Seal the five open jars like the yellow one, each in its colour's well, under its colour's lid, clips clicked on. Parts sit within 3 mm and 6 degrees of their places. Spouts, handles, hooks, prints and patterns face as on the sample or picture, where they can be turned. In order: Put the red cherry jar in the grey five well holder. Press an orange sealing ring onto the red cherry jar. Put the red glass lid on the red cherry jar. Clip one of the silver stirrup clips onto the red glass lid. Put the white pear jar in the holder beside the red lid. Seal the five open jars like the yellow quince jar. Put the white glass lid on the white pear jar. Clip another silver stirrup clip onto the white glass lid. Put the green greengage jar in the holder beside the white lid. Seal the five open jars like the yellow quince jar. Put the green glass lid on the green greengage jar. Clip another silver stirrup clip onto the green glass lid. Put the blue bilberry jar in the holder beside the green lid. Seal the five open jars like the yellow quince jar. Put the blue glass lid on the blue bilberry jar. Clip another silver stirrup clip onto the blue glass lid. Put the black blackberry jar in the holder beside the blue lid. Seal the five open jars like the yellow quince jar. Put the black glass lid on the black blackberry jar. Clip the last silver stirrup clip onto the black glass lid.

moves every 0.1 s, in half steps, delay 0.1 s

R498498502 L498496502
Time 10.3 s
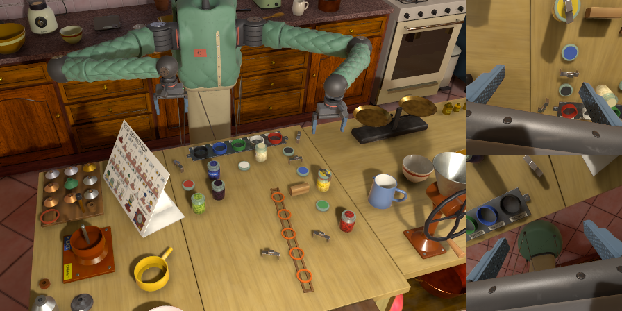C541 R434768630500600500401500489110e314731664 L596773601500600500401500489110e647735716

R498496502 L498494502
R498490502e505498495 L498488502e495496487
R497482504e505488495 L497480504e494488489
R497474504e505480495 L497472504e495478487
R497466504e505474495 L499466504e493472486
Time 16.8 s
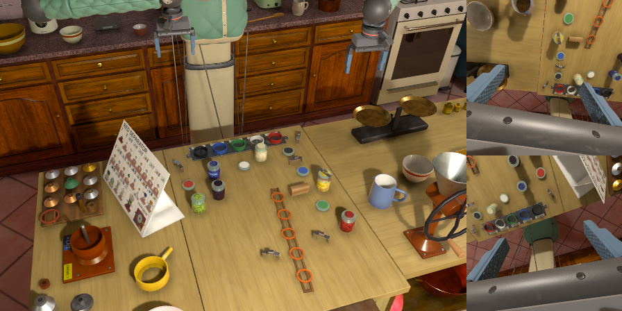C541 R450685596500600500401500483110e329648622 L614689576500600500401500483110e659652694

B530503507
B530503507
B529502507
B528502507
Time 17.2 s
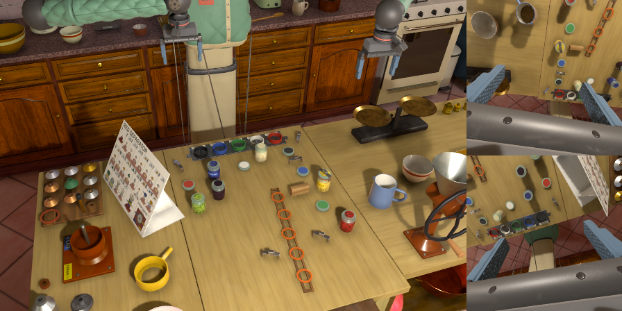C541 R457684584500600500402500481110e335648607 L621689567500600500402500481110e663652686

B525502506
B522502505
B519502505
B517502505
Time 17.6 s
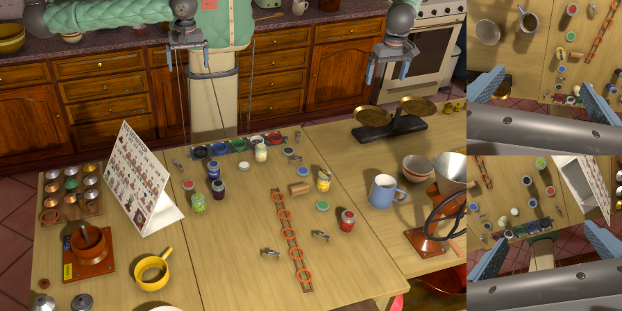C541 R463685573500600500402500479110e340648595 L627690559500600500402500479110e667652680

R496496505 B514501503
B511501502
B507501502
B504501501
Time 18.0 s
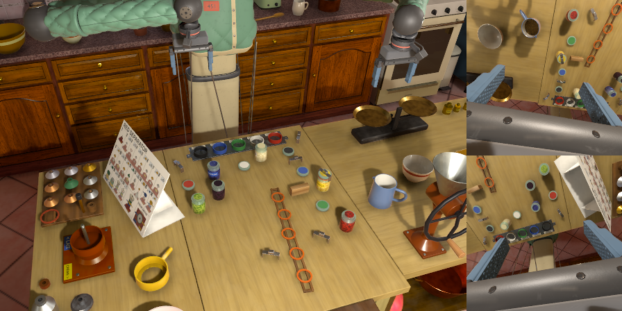C541 R466684569500600500402500479110e342648590 L630689556500600500402500478110e669652677

hold
hold
hold
E508508
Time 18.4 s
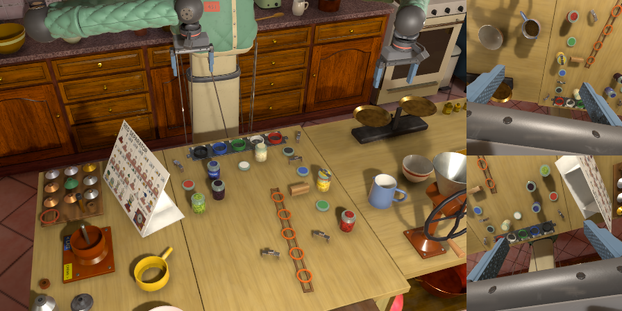C541 R466684568500600500402500478110e343648589 L631689556500600500402500478110e669652676

E527529
E549552
E559563
E549552
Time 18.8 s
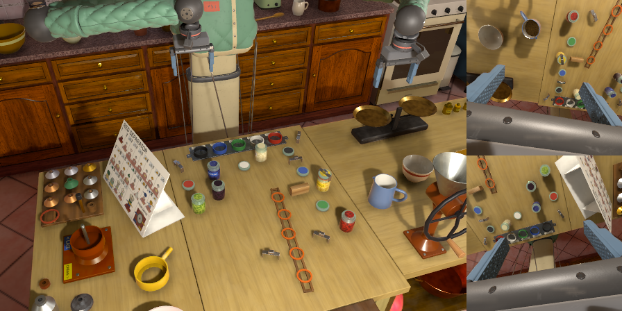C541 R466685568500600500402500478110e343648589 L631689556500600500402500478110e669652676

hold
hold
hold
R496498502
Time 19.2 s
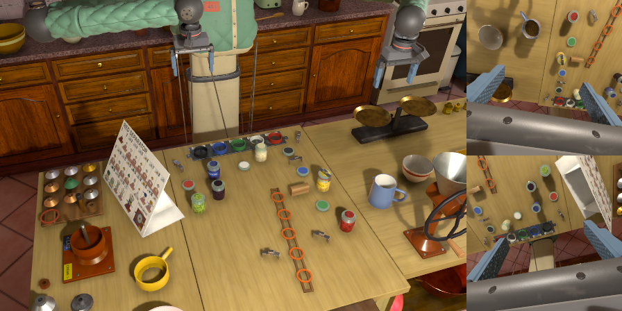C541 R466684568500600500402500478110e343648589 L631689556500600500402500478110e669652676

hold
hold
L492514497500502500500
L488536490
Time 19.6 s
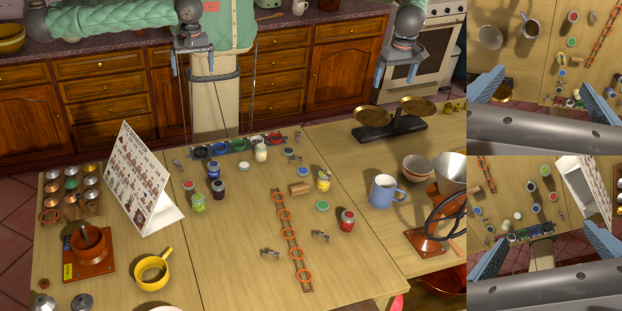C541 R466685568500600500402500478110e343648589 L631690555500600500402500479110e669653676

L481566481500506500500
L477590473498508499466
L474610469498508499500e481536452
L472616466500508500500
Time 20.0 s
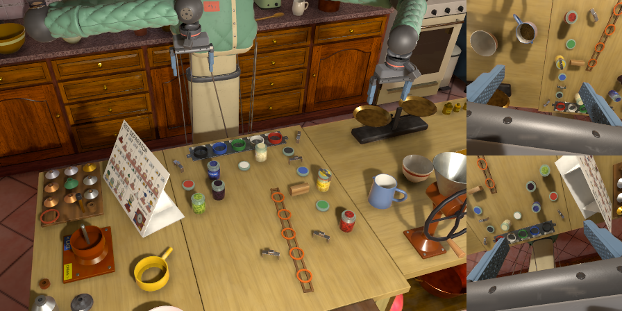C541 R466685568500600500402500478110e343648589 L627709550500600500401500483105e667659671

L472620463500510500500
L470618465498510499500
L469622466498510499500e467550441
L469624466500510500500e462552437
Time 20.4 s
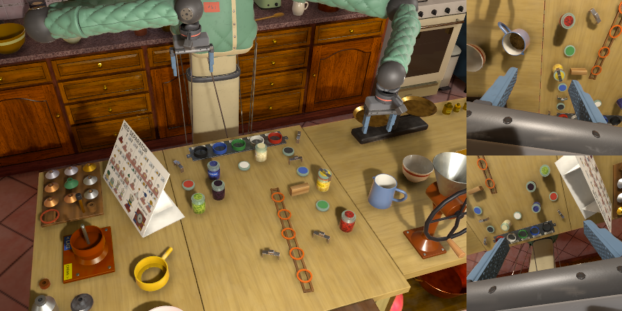C541 R466685568500600500402500478110e343648589 L621735542500600500400500491076e663668662

L470620465500510500500e457556434
L470624465498510499500e454562435
L472620463498510499500e452560441
L472624463498510499500e445562434
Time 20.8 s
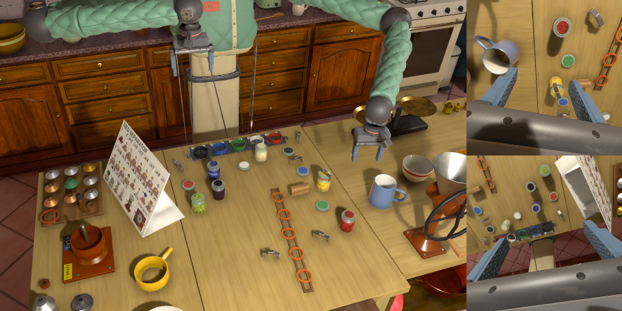C541 R466685568500600500402500478110e343648589 L616758535500600501400500497076e657676654

L472620463497510501500e440564433
L472620466497510501500e437568436
L474610469498510499500e435566442
L477598473498508499500e436562445
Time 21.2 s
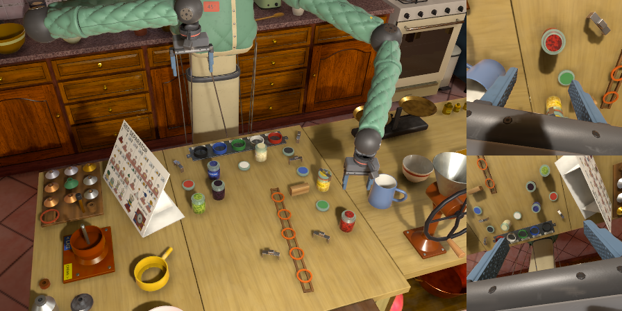C541 R466685568500600500402500478110e343648589 L610788526500600500400500505076e645691642

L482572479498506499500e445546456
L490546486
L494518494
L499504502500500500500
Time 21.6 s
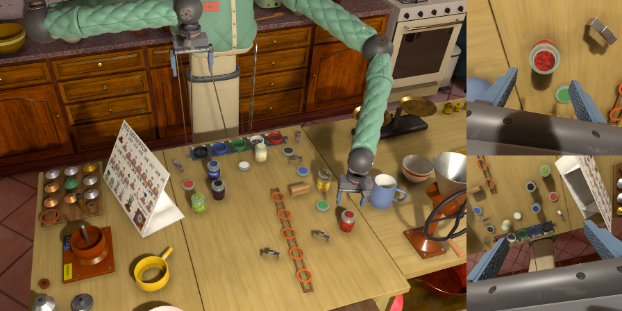C541 R466685568500600500402500478110e343648589 L607799522500600500400500508076e639697637

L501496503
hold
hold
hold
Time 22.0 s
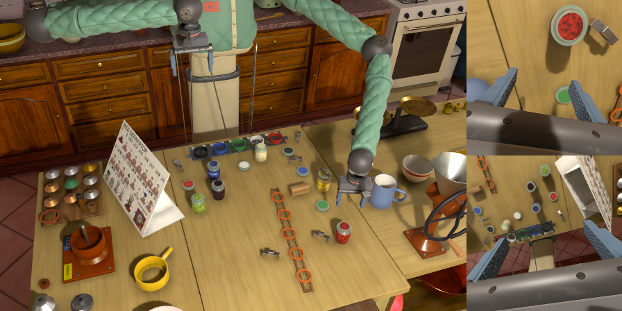C541 R466685568500600500402500478110e343648589 L607799522500600500400500508076e639697637

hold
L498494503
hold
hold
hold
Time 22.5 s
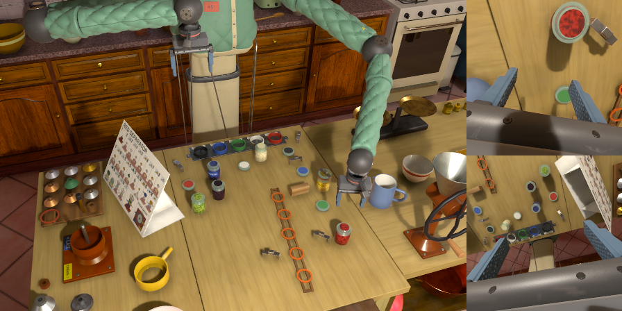C541 R466685568500600500402500478110e343648589 L607799522500600500400500508076e639697637

L497498493500510500500
L495500482499520502500
L488502466499534502500
L486506455500544500500
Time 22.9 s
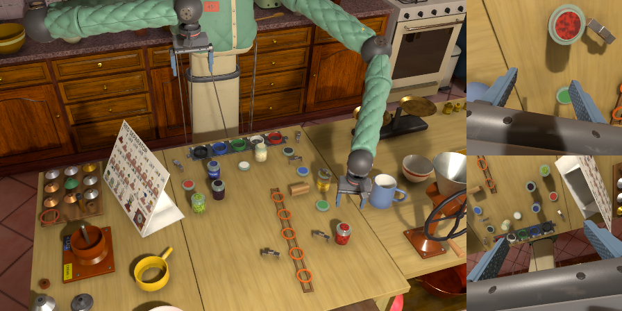C541 R466685568500600500402500478110e343648589 L606799520499600500402500518076e636698634

L482506450500548500500
L484504454498548499500
L489500465498538499500
L492498479498524499500
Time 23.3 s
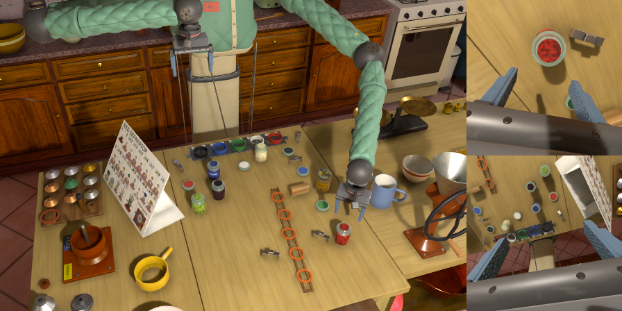C541 R466685567500600500402500478110e343648589 L603801509500600500413500550076e627700626

L498498492500512500500
hold
hold
hold
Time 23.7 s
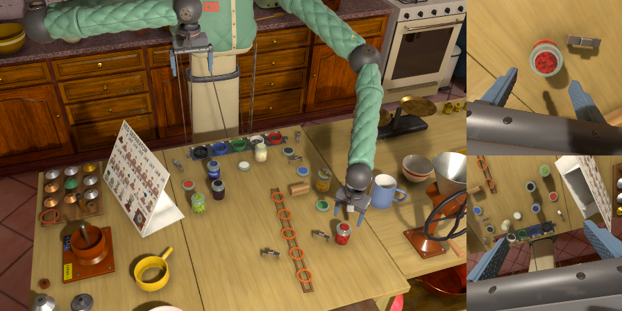C541 R466685568500600500402500478110e343648589 L603801507499600500418499557076e625700625

L494508491498506499500e456512469
L487524482498512499500e439520461
L487544482500512500500
L493560493500508500500
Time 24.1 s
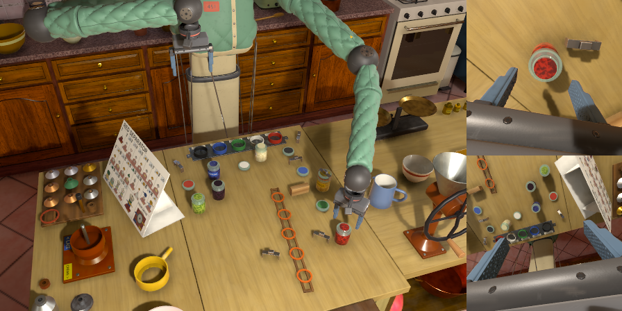C541 R466685568500600500402500478110e343648589 L601805504500600500421500561076e619703621

L496554500
L500540504498500499460
L501516503498500499460
L502502504500500500460
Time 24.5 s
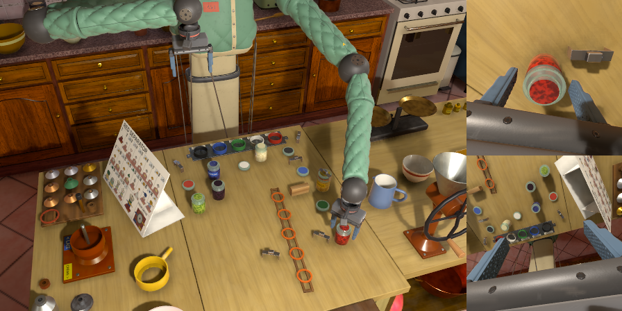C541 R465685567500600500402500478110e343648589 L600816503500600500422500563075e614708620

L502496504500500500460
L501496503500500500490
L501496503500500500490
L501494503500500500490
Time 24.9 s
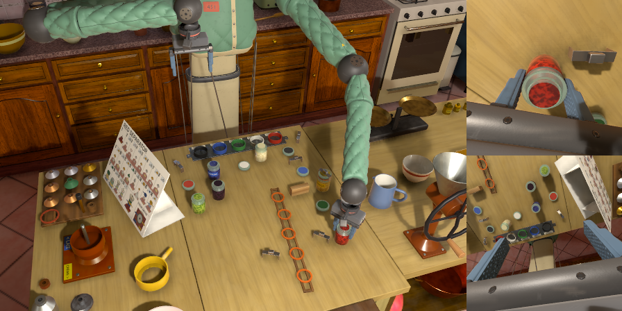C541 R465685568500600500402500478110e343648589 L600816503500600500422500563054e614708620

L501478503
L501456503
L501424503e505468489
L501398506e517454492
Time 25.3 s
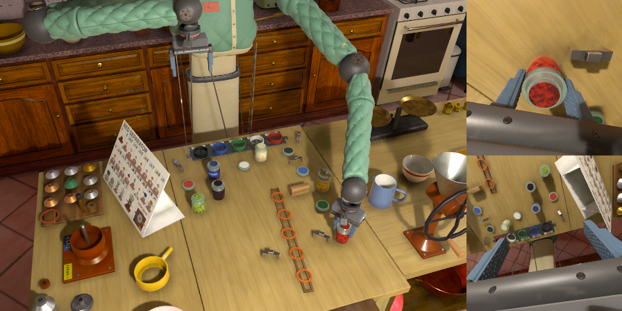C541 R465685567500600500402500478110e343648589 L600813503500600500422500563054e616706621

L496378517e533448504
L488380537500498500500e544450516
L475412572500494500500e556464536
L464446605502492501500e562478552
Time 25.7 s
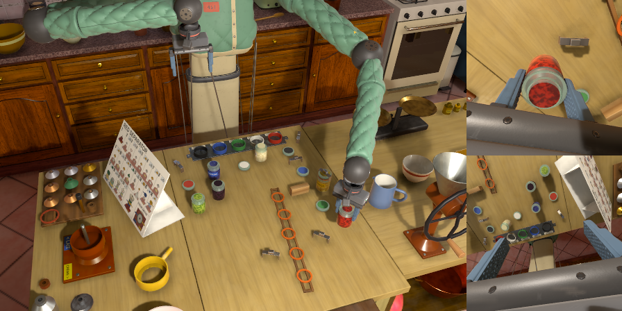C541 R465685568500600500402500478110e343648589 L598788509501600499422501562054e633691629

L458480621501492503500e555494552
L455492626502492501500e550500556
L455498626502492501500e542506553
L453500626502492501500e537504550
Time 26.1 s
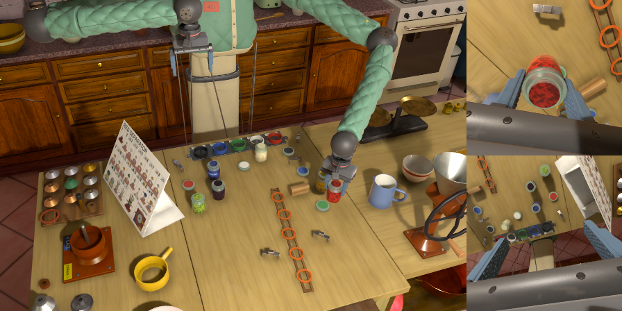C541 R466685568500600500402500478110e343648589 L590784533500600499418501557054e647689643

L453498629502490501500e534506550
L451498628502490501500e531508548
L453498626502492501500e528508546
L451500628502492501500e524508544
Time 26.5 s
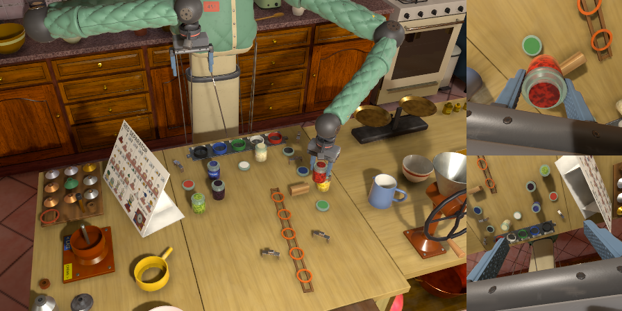C541 R466685568500600500402500478110e343648589 L580784559500600499414501552054e656689656

L452500631500492500500e522506543
L454500627500492500500
L453498629502492501500
L453498629502490501500
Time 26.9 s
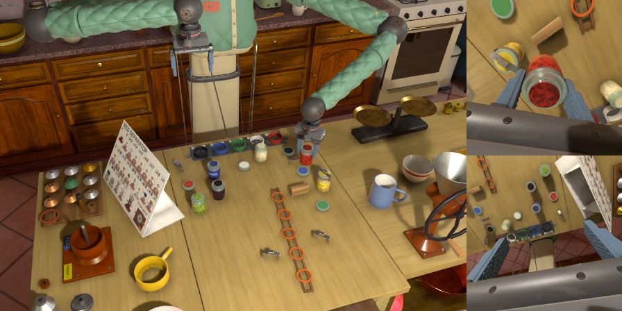C541 R466685568500600500402500478110e343648589 L571784585500600499412501547054e661690667

L454498627502490501500e512512534
L453498626502492501500e507510526
L454498625500492500500
L453498626500492500500
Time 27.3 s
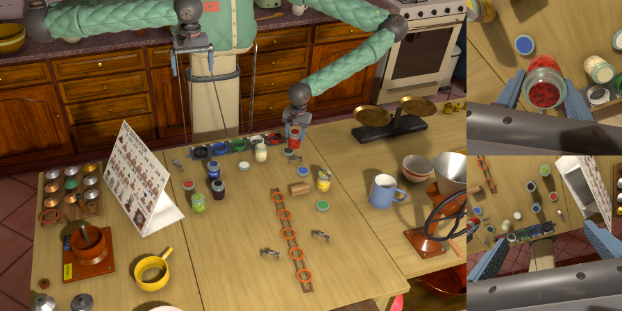C541 R466684568500600500402500478110e343648589 L561784611500600499409500541054e664692675

L453498629503492499500
L453502626503492499500e498528518
L456522617500492500500e495534516
L462546604500492500500e489546514
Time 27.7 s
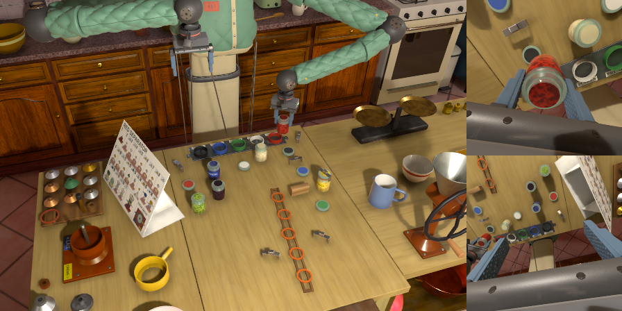C541 R466684568500600500402500478110e343648589 L553785634500600500407500536054e665697680

L474570571e486550507
L486584536e483546501
L494574513e486534496
L500548504e490520496
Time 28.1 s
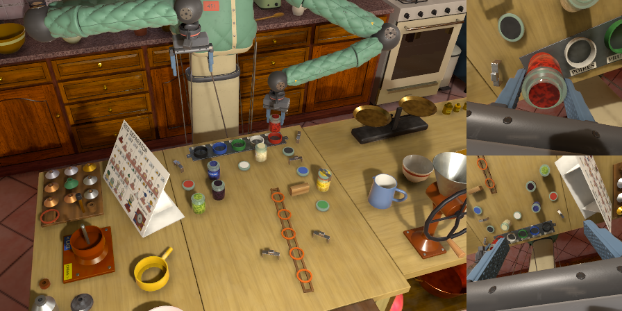C541 R466684568500600500402500478110e343648589 L547801650500600500405500532054e661708683

L499520502e496508495
hold
hold
L499496502
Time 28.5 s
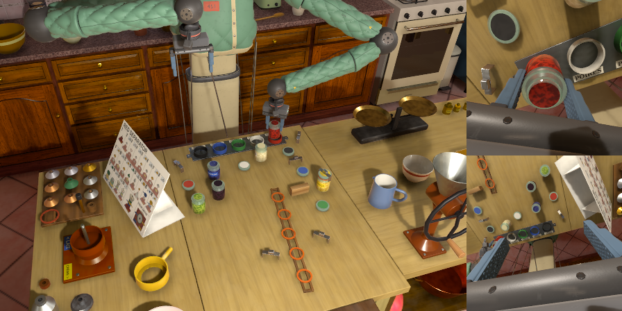C541 R466685568500600500402500478110e343648589 L547806650500600500405500532054e661710683

L501498503
L505504515
L512510526
L512522526
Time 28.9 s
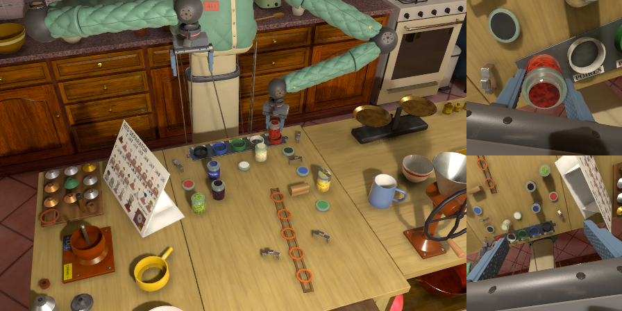C541 R466685568500600500402500478110e343648589 L547806651500600500405500532054e661710684

L507530519
L504532509
L501526503
L499516502
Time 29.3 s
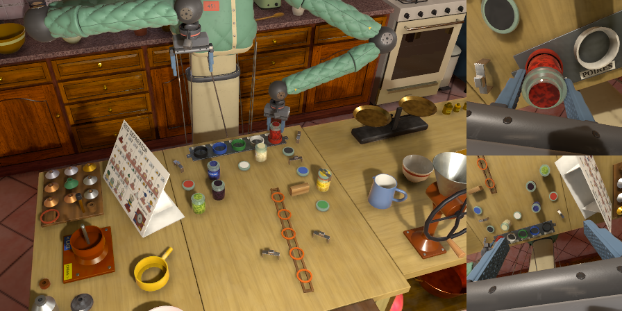C541 R466684568500600500402500478110e343648589 L549813654500600500405500533054e661712687

L499506502500500500509
L499500502500500500490
L499498502500500500517
hold
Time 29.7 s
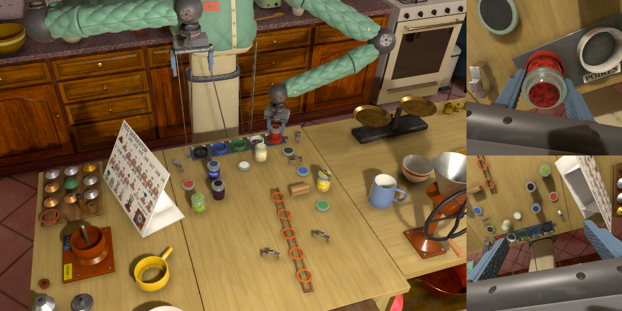C541 R466685568500600500402500478110e343648589 L549815654500600500405500532054e661713687

hold
hold
hold
hold
L499478502e504486490
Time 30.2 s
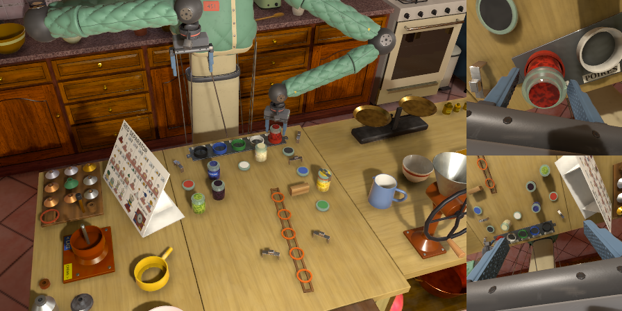C541 R466685568500600500402500478110e343648589 L549815654500600500405500532071e661713687

L500456500e508476491
L499428487500498500500e511468490
L497418467500496500500e507468481
L495438426500490500500e496476457
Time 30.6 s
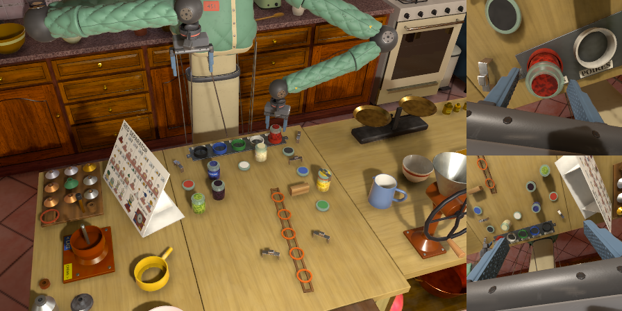C541 R466685568500600500402500478110e343648589 L549804652500600500405500532071e663707686

L493476389500482500500e482492436
L491498369500480500500e472502425
L492502364500480500500e466506424
L494504368498480499500e465508428
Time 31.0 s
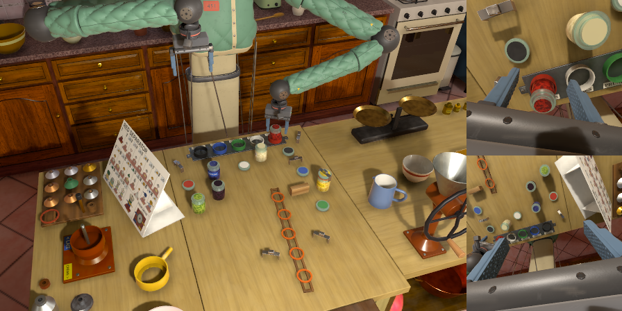C541 R466684568500600500402500478110e343648589 L548799632500600500402500522071e660706676

L494504368498480499500e461508428
L495504371500480500500e459510431
L493502370499480502500e454510430
L494504368497480501500e451510428
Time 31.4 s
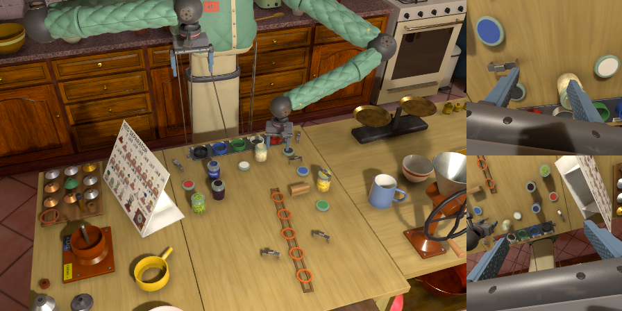C541 R466685568500600500402500478110e343648589 L547801600500600501400500505071e650708659

L494504365498480499500e446512428
L492504367498480499500e442512427
L494508375498480499500e440512431
L497530394498484499500
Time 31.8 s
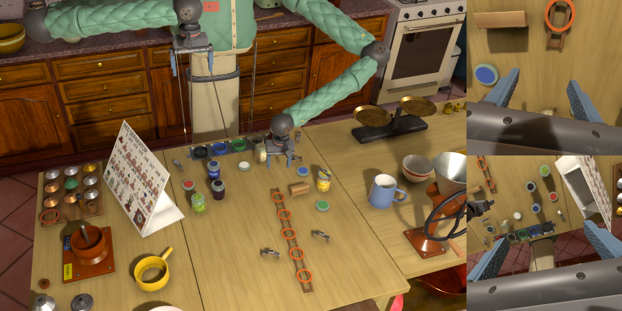C541 R466685567500600500402500478110e343648589 L545802572500600500400500491071e640710645

L498554425499488502500
L499560464
L501546491
L504524505498500499500
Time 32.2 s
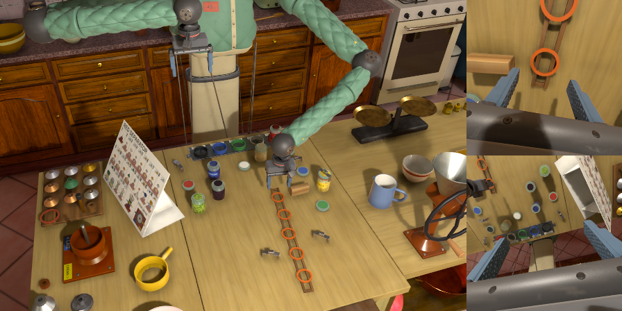C541 R465685567500600500402500478110e343648589 L545813558499600501401500484071e632716640

hold
L501498503
hold
hold
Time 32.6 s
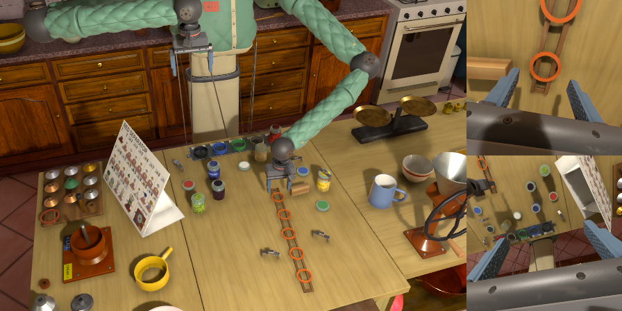C541 R465685568500600500402500478110e343648589 L545815558500600500401500483071e632716640

hold
hold
L502498504
hold
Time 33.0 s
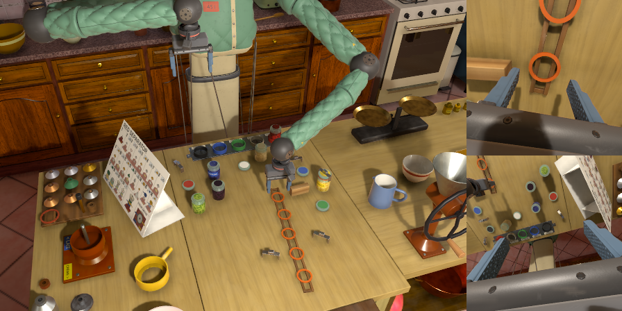C541 R465685568500600500402500478110e343648589 L545815558500600500401500484071e632716640

hold
hold
L500518500500500500492
L500538496
L502548497e473522487
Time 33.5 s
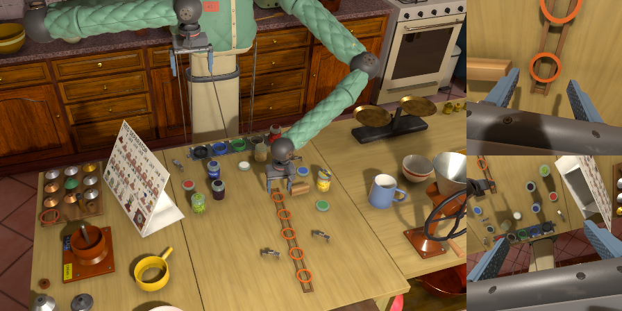C541 R465685568500600500402500478110e343648589 L545818558500600500401500484066e630718640

L503542499
L503524499
L501506503498500499479
hold
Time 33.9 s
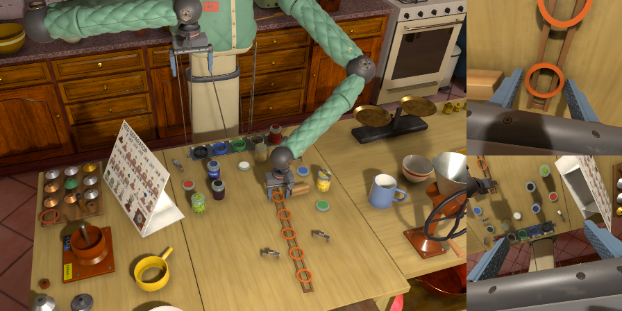C541 R465685567500600500402500478110e343648589 L545825557500600500401500483053e628720639

L501496503500500500497
hold
L502494501
L502478504
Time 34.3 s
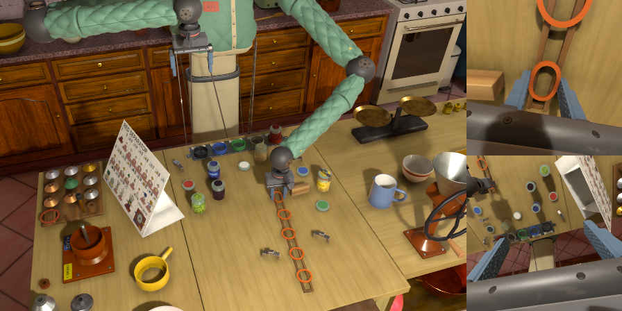C541 R465685568500600500402500478110e343648589 L545825557500600500401500483039e628720639

L503456507
L503428525
L504410550500498500500e540464519
L506424587500496500500e549468534
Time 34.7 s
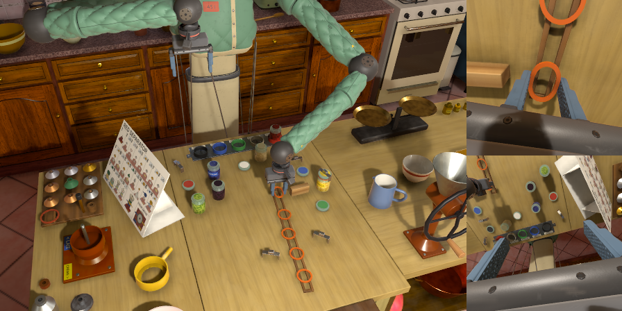C541 R465685567500600500402500478110e343648589 L545814560500600500401500483039e635715642

L508444617500496500500e555478552
L509466634500496500500e553490562
L509472641502496501500e551492568
L510478637502494501500e545494567
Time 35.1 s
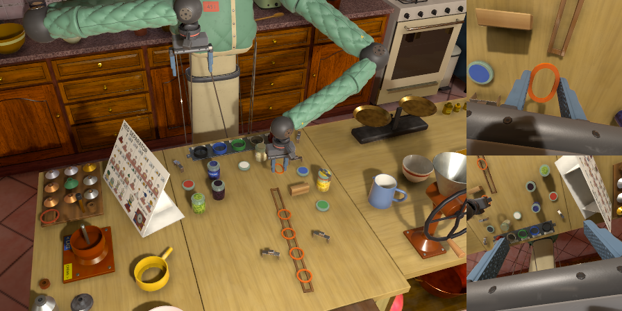C541 R465684568500600500402500478110e343648589 L547803584500600499402500480039e647711656

L510478637e544494568
L508478643502496501500e542494572
L508478640500494500500e539490570
L509478641501494498500
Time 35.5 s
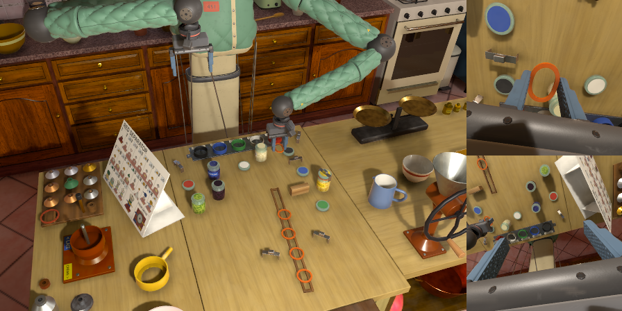C541 R466685568500600500402500478110e343648589 L549799609500600499403500478039e655709668

L510478637503496499500
L509486631502496501500
L506496613500496500500e522496562
L504514579e511502535
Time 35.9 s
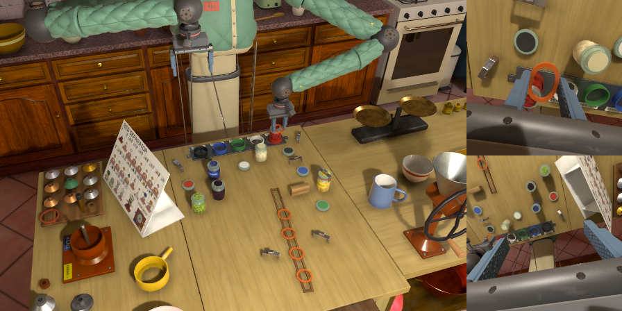C541 R466684568500600500402500478110e343648589 L551795641500600499404500473039e664707688

L502524542503498499500e501506513
L499518516
L498504503500500500500
L498500503
